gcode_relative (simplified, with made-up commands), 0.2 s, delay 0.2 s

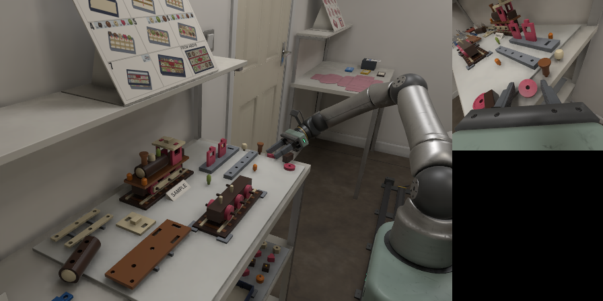R 539 -324 21, 54 71 -45, 71 -67 -20, 54. Base. Camera 165 837 591, 40 -81 -43, -89 -46 4

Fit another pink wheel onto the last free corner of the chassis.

G91 G1 X0.0 Y0.0 Z0.0 A-0.2 B-0.2 C0.0 S33.5
